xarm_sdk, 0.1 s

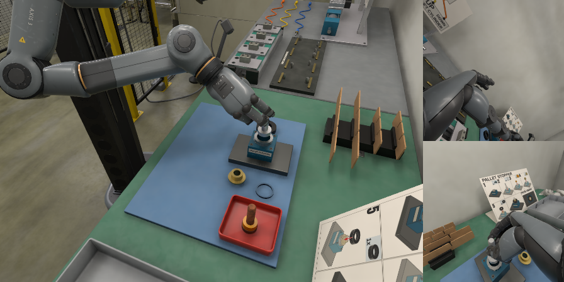R 507 -381 1018, 64 27 -72, 38 -93 0, 9, tips 16 33 123, 24 58 125, 6 58 123, -14 43 56. L 424 214 1154, 4 -99 16, -100 -4 0, 96, tips 17 13 122, 29 -106 124, 6 -107 125, -18 -107 121. Base. Camera 445 -858 1379, -9 72 -69, 99 10 -3
right.set_servo_cartesian([506.7, -380.5, 1018.3, -179.7, -44.0, 22.0])
right.set_gripper_position(76)
right.move_thumb(16.3, 32.8, 123.0)
right.move_index(24.5, 58.0, 124.7)
right.move_middle(5.6, 57.7, 123.2)
right.move_ring(-13.5, 42.6, 56.3)
left.set_servo_cartesian([423.9, 213.9, 1154.2, -0.2, -80.5, 92.4])
left.set_gripper_position(850)
left.move_thumb(16.8, 12.6, 122.0)
left.move_index(29.1, -105.9, 123.5)
left.move_middle(5.6, -106.9, 124.6)
left.move_ring(-18.0, -107.0, 121.0)
base.move(0.0, 0.0, 0.0)

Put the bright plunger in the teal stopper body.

right.set_servo_cartesian([505.8, -380.6, 1014.3, -179.7, -44.1, 22.0])
right.set_gripper_position(0)
right.move_thumb(19.0, 46.7, 118.8)
right.move_index(23.5, 48.3, 121.9)
right.move_middle(5.6, 53.7, 121.6)
right.move_ring(-13.4, 42.0, 56.7)
left.set_servo_cartesian([423.6, 214.1, 1154.4, -0.3, -80.5, 92.6])
